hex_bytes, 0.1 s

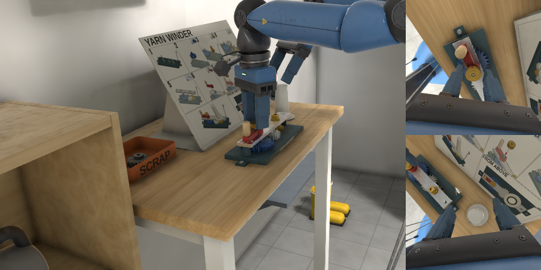R 188 235 1098, -52 83 -21, -38 -1 93, 74. L 96 281 864, 0 100 1, -42 -1 91, 41. Base. Camera 357, -3 33 94, 100 8 0

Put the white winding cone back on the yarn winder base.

7ED80281C80080080035B7FE7FB7E1800800800903800800800
